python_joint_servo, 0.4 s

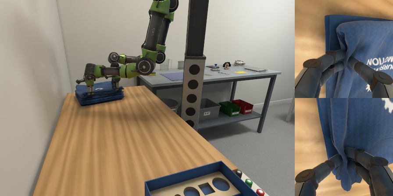R joints -30 6 91 -158 100 -98, 447 -10 890, 21 -23 -95, 63 -71 31, 2, tips 0 -10 145, 12 8 147, -12 9 147. L joints 1 6 83 54 -56 112, 591 117 890, 22 -26 -94, 62 -71 34, 1, tips 0 13 146, 12 -5 148, -12 -5 147. Torso joints 748. Base. Camera -36 1163 1284, 18 -92 -35, -98 -19 0
right.servo_j([-0.531, 0.102, 1.593, -2.764, 1.754, -1.707])
right.gripper.move(0.002)
right.move_thumb(0.000, -0.010, 0.145)
right.move_index(0.012, 0.008, 0.147)
right.move_middle(-0.012, 0.009, 0.147)
left.servo_j([0.012, 0.099, 1.455, 0.936, -0.969, 1.954])
left.gripper.move(0.001)
left.move_thumb(0.000, 0.013, 0.146)
left.move_index(0.012, -0.005, 0.148)
left.move_middle(-0.012, -0.005, 0.147)
torso.move(0.748)
base.move(0.000, 0.000, 0.000)

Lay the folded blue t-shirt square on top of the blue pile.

right.servo_j([-0.533, 0.108, 1.582, -2.764, 1.749, -1.707])
right.gripper.move(0.000)
right.move_thumb(0.000, 0.012, 0.133)
right.move_index(0.012, -0.011, 0.138)
right.move_middle(-0.012, -0.010, 0.138)
left.servo_j([0.016, 0.107, 1.443, 0.940, -0.968, 1.946])
left.gripper.move(0.000)
left.move_thumb(0.000, -0.013, 0.133)
left.move_index(0.012, 0.016, 0.137)
left.move_middle(-0.012, 0.012, 0.138)
